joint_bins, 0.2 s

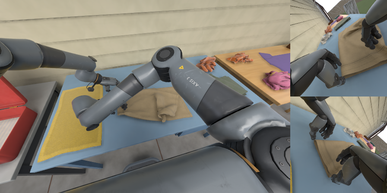R joints 94 12 -98 99 77 -104 164, 460 69 881, 4 -8 -100, 53 -84 9, 43, tips 17 17 123, 26 77 125, 6 77 124, -15 77 121. L joints 109 35 -138 71 -158 -39 -97, 612 72 876, 1 -9 -100, -19 98 -9, 36, tips 16 -20 124, 26 -73 125, 6 -73 124, -15 -73 121. Torso joints 641. Base. Head -14 52. Camera 123 -18 1389, 60 -15 -78, -25 -97 0

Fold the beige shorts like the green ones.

125 121 128 118 129 128 132 97 128 132 128 128 122 128 128 121 128 128 125 128 128 128 128 128 128 129 128 97 128 128 128 128 128 128 128 128 128 128 128 128 129 128 128 128 128 128
